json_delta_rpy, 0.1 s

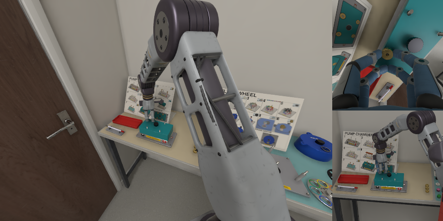R 882 79 101, 1 0 -100, -98 19 -1, 20, tips 19 -18 147, 18 18 146, -18 6 143, -18 -6 143. Base. Head -18 33. Camera 296 162 541, 80 -26 -54, -31 -95 0

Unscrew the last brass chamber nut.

{"arm": {"position": {"x": -0.4, "y": 0.1, "z": 0.1}, "rotation": {"roll": 0.0, "pitch": 0.0, "yaw": 0.6}, "thumb": {"thumb_x": 0.1, "thumb_y": -2.2, "thumb_z": 0.6}, "index": {"index_x": 0.0, "index_y": 2.5, "index_z": 0.5}, "middle": {"middle_x": 0.0, "middle_y": 1.3, "middle_z": 0.6}, "ring": {"ring_x": 0.0, "ring_y": -1.3, "ring_z": 0.6}}}
